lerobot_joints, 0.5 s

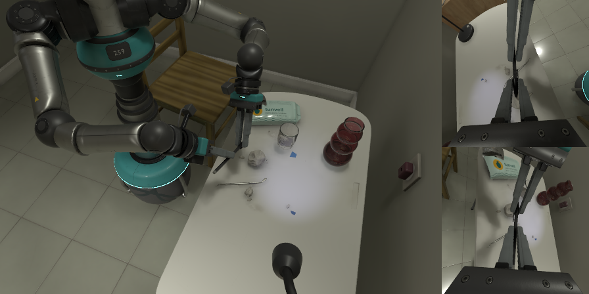R joints 66 9 -63 76 84 -64 100, 460 175 130, 2 72 -69, 70 48 53, 7. L joints 19 61 -12 122 -113 74 -26, 431 231 121, 52 -31 -80, -79 -52 -31, 11. Torso joints 121. Camera 846 -20 767, -53 24 -81, 41 91 0
{"right_j1.pos": 65.6, "right_j2.pos": 9.0, "right_j3.pos": -62.9, "right_j4.pos": 76.0, "right_j5.pos": 84.4, "right_j6.pos": -64.4, "right_j7.pos": 100.0, "right_grip.pos": 8, "left_j1.pos": 18.9, "left_j2.pos": 61.2, "left_j3.pos": -12.1, "left_j4.pos": 122.3, "left_j5.pos": -112.9, "left_j6.pos": 74.4, "left_j7.pos": -25.8, "left_grip.pos": 14, "t1.pos": 121.3}

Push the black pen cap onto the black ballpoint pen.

{"right_j1.pos": 65.1, "right_j2.pos": 8.0, "right_j3.pos": -62.6, "right_j4.pos": 75.3, "right_j5.pos": 85.3, "right_j6.pos": -64.2, "right_j7.pos": 98.9, "right_grip.pos": 0, "left_j1.pos": 18.5, "left_j2.pos": 60.6, "left_j3.pos": -11.9, "left_j4.pos": 122.2, "left_j5.pos": -112.4, "left_j6.pos": 73.2, "left_j7.pos": -26.3, "left_grip.pos": 0, "t1.pos": 121.3}
